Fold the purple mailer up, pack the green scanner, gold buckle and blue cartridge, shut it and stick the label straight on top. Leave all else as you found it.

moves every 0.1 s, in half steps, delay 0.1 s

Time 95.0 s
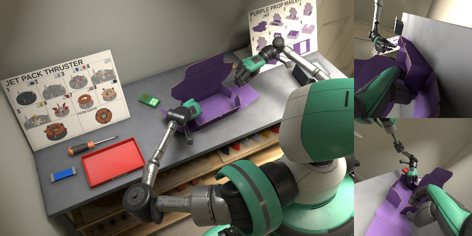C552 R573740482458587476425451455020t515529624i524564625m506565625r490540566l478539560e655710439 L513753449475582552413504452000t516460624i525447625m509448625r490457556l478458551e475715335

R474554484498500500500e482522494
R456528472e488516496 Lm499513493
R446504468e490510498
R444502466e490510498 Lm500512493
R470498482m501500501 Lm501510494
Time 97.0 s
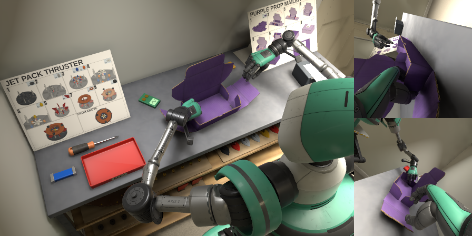C552 R585735488464593490422464449047t515516624i524578625m506578625r490540566l478539560e663705439 L513753449475582552413504452000t516459624i525446625m506447626r490457556l478458551e475715335

R482568490500498500500
R470536482498498504500
R462500476496500506500 Lt503475488m496514492
R460468476496500508500e500496502
R466446480496500508500
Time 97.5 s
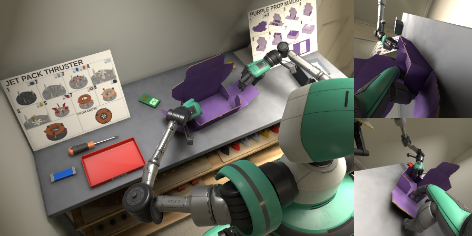C552 R578745484462592488423461449054t515512624i524581625m506581625r490540566l478539560e661709438 L513753449475582552412504452000t516459624i525446625m509448625r490457556l478458551e475715335

R466436480496500508500
R460440476496498506500
R452446472
R446456468498500502500
R442468464
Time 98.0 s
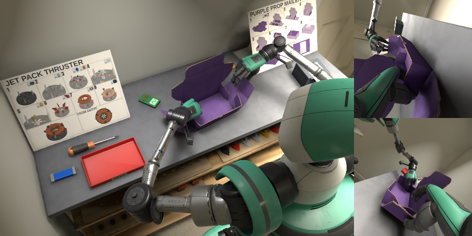C552 R567729477458589485426456450055t515511624i524581625m506581625r490540566l478539560e659707440 L513753449475582552413504452000t516459624i525446625m509448625r490457556l478458551e475715335

R438480462e482496506
R454466472t501502500
R488428492
R526430516498500506500t500501500i500494500m500495500
R562480536496498512500i500489500m500489500
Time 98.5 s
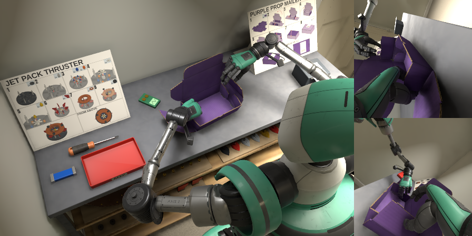C552 R557716471457589485426456450054t515512624i524581625m506581625r490540566l478539560e656703441 L513753449475582552412504452000t516459624i525447625m509448625r490457556l478458551e475715335

R582526547492498516500i500488500m500488500
R588538551490498518500t500504500i499500500m500501500e530516486
R586538551492496518500t500509500i500501500m500502500r500501498l501501498e518510490
R582536549492496518500t500504500i500497500m500496500r500500501l501500500e502510496
R576546545492498516500t500507500i500495500m500495500r500500501e492512498
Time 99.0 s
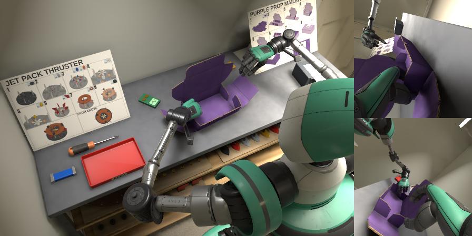C552 R579722483444580478435441452041t515517624i524573625m506574625r490540565l479539559e662707439 L513753449475582552412504452000t516459624i525447625m509448625r490457556l478458551e475715335

R570560540494498512500i500496500m500495500l500500501
R554574532496498508500t500505500
R532590520498498504500t500505500
R514576508t500502500i500499500m500499500
R504538502t500504499i500498499m500498499r500500498l500500498
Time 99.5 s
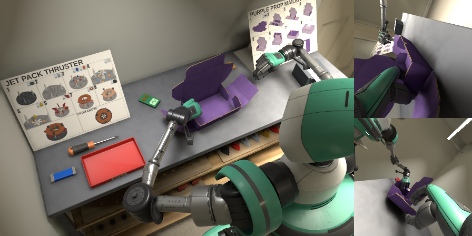C552 R593740491436572474442432454028t515524624i524567625m506567625r490540566l479539560e653710440 L513753449475582552412504452000t516459624i525447625m509448625r490457556l478458551e475715335

Rt500501500i500499500m500499500r500501500l500500499
Rt500501500i500501500m500501500r500500501l500500501
Rr500500501l500500501
R484500492 Lt506466481i495517492m496519488
R460500476 L500508500t506464479i495518491m496520487
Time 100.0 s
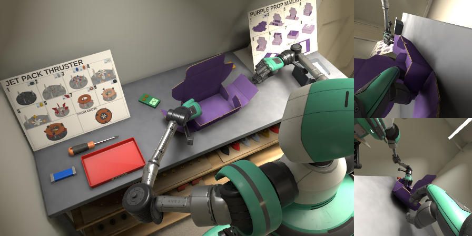C552 R593743491437573474442433454026t515526624i524567625m506567625r490540566l478539560e653711439 L513753449475582552412504452000t516459624i525447625m509448625r490457556l478458551e475715335

R446492464496500504500 L500510500t506463479m497519488
R444476464490498514500e510518490 Lt507464479i496520490m499518489
R442472466490496518500 Li497521489
R440476466492498514500
R438486462494498508500m501500501
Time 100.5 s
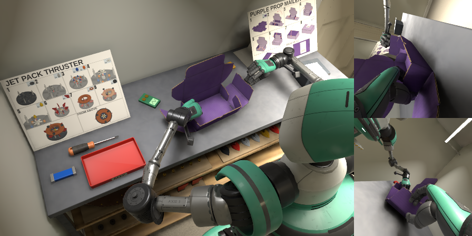C552 R579738483431565469449426457026t515526624i524567625m506568625r490540566l478539560e656716436 L513754449475582552412504452000t515458623i523446625m505447625r490457556l478458551e476715335

R436494462498500502500 Lt507464479i496520490m500517490
R438502464504502494500
R444508466510504484500e510496500 L498508500
R454512472518504472500m499500500 Li497521489m499518489
R470510482524506462500i500500501
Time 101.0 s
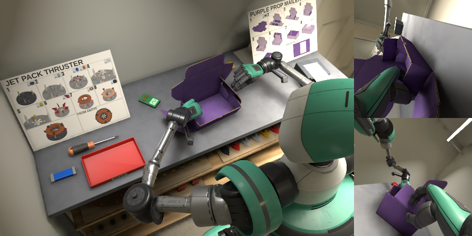C552 R563737473435571472444431455026t515526624i524567625m507567626r490540566l478539560e657717436 L513754449475582552412504452000t515458623i522446625m505447625r490457556l478458551e476715335

R480514488528508454500
R484518490528510452500
R486526492528508452500 Lt506465480m498519489
R490536494530508452500
R496554498526508456500e492474512
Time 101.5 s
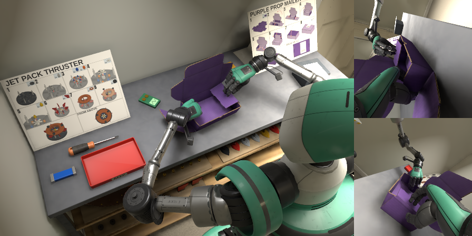C552 R559740470468595497420471447027t515526624i523569626m506567626r490540566l478539560e658707440 L513753449475581552413504452000t515458623i523446625m506447625r490457556l478458551e476715335

R504580504520506464500e492490506
R510592510512504474500t500505500i501498501m500494500
R496506510500500500500t500499500i501502501m500501499 L498506508498500500500
Ri501503502m500502499
L496506506
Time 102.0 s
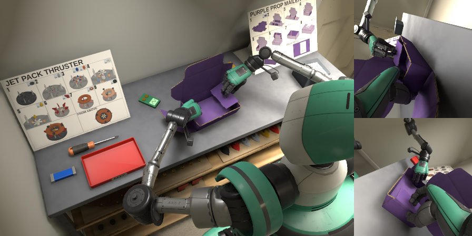C552 R558739470478597504416484448025t515527624i523568625m506566625r490540566l478539560e658705441 L513753449475581552413504452000t515458624i523446625m506448625r490457556l478458551e475715335

Ri501501501
hold
hold
R512486484504500494500
R522468460508500490500
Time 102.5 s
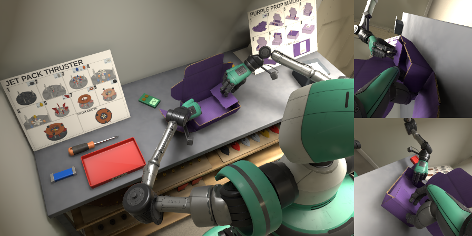C552 R558739470479598506416485448028t515525624i524569626m506568625r490540566l478539560e659704441 L513753449475581552413504452000t515458624i523446625m506448625r490457556l478458551e476715335

R532470434508500492500e554478488
R537492414e564486480
R529518418e556498476
R514540436i499500499 Lt505465480i496520490
R496548472
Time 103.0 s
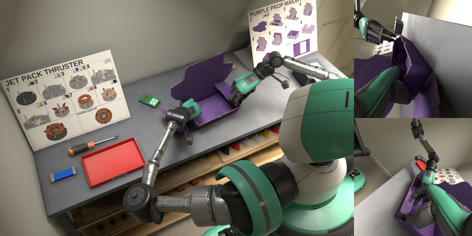C552 R566737451483598510416491447028t515525624i524569626m506568625r490540566l478539560e672702436 L512753449475581552413504452000t515458624i523446625m506448625r490457556l478458551e476715335

R482548504
R476534528
R478530540t499503499i500499500 L500506502
R488530534t500508499i500497500m500505506r500500498l501500498
R498530518t500514497i499494499m500503506r500500497
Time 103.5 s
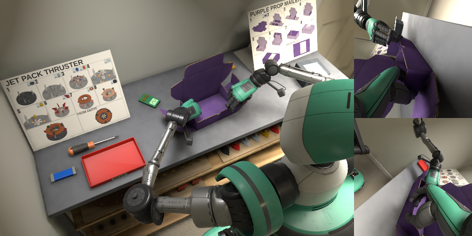C552 R561741453481598510416490447023t517526624i523568625m506561618r490540566l478539559e667705437 L512753449475581553413504452000t515458624i523447625m506448626r490457556l478458551e476715335

Rt500514496i499494498m500503506r500500497l501500497
Rt499506498i500496499r500500497
Rt499496501i501501500m501505507r500500497l501500498 L502506504500500500500t504468482i496516492m499517489
Rt498486504i501506502m501508508r500500502l500500503 L502510504506500504500t503474487i497513494m499514491
Rt499486503m501510509r500501504 L500512502512500508500t503479491m499512493
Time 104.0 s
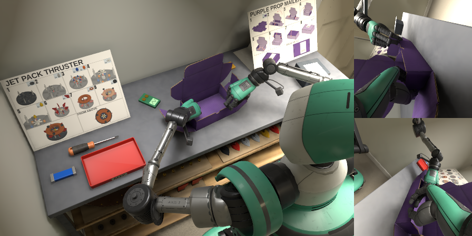C552 R561742453481598510416490447010t516537622i523563624m506559617r490540562l479539556e667705437 L512754449474581553413504452000t514458623i519446625m506447626r490457556l478458551e476715335

Rt498488502m500512510 L500514500516500510500t502482493i502513495
Rt497491501m500514510r500500502 L502516500516500510500t501484493i500509496m498511494
Rt497493501m501515511 Lt502485494i499507497m502507496
Rt497495501m501517512 L498514504502500502500i498506498m502505498
Rt496496501 Lt502485495i498505498m501506497
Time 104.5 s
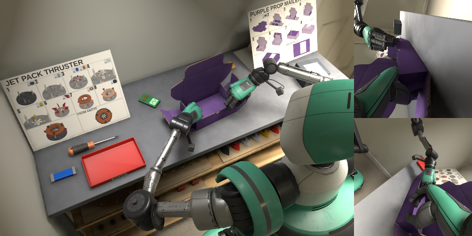C552 R561741453481598510416489447026t517524625i524568625m506561618r490540566l479539559e667705437 L513754449469571563412504452000t514460624i524447625m505448625r490457556l478458551e476717331

Rt496497500m501518511 Lt502486495
Rt495498500m501520511 L500514504498500502500t502487496i499506497
Rt495499499m501521511 L500514504504500504500t502488496
Rt495500499m501522511 L500514504508500506500
Rm501523511 Li499506498
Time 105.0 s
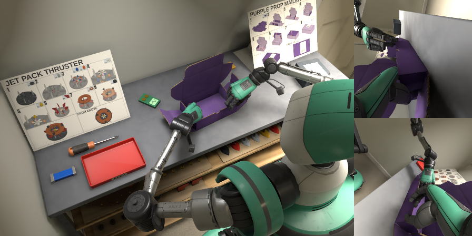C552 R562741453481598510416489447027t517522625i524568625m506561620r490540566l479539559e667704437 L513754449467569565413504452000t514460624i524447624m505447626r490457556l478458551e476717330

Rt495501500 L500516502502502504500
Rt494501500m501524510
Rt494502500m501525510
R498528512t494498499i500504500m501529509
R500488514t494492499i500509500m501536508
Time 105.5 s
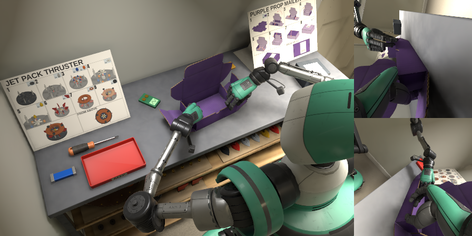C552 R562741453481598510416489447026t516524625i524568625m506562621r490540566l479539559e667704437 L513754449467568565412504452000t514460624i524447625m506447626r490457556l478458551e476717330

R502444518t493490499m500537507
R512416534498500498500t494491499m500526500 L498514502i499505499
R528408548496498504500t502493500i500506500m500495497e504464508
R534428558486496520500t505491501i500511500m500491498
R530452562476492536500t505487501i500515500m500496498
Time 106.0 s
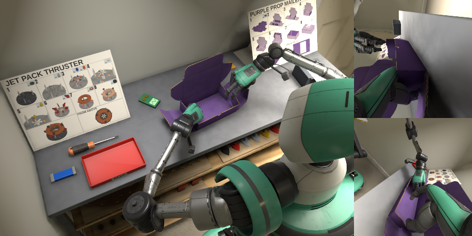C552 R566723461479598507417486446060t512512624i524580626m507594627r490540566l479539559e668699439 L513754449467567566412504452000t514461624i524447625m506448625r490457556l478458551e476718330

R522470560470490544500t502486500i500515500m500506499
R518482556468490546500t501491500
R516504552468490544500m500503500
R514528546472492540500
R510566530482496524500
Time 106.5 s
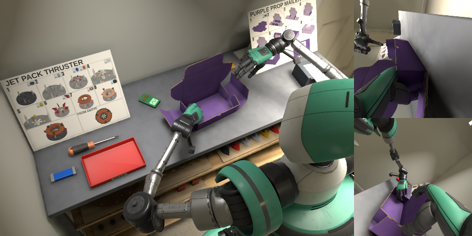C552 R571717474443580479436441450085t515497624i524597626m507597625r490540566l479539559e663708438 L513754449467567567412503453000t514461624i524448625m505448625r490457556l478458551e476718329

R506600514492498510500e484534490
R506614508494498510500e478538490
R508610506490498514500e468542490
R504572504492498512500
hold
